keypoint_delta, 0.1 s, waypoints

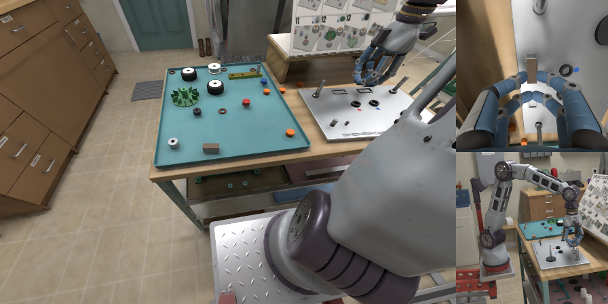R 439 264 472, 1 100 -1, 8 -1 -100, 10, tips 18 -13 146, 18 14 147, -18 6 143, -18 -6 143. Base. Camera 317, 0 81 58, 100 0 0

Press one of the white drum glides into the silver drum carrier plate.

R496506502513500490511500510t500514494i500479491m500490495r500510495 B500500500
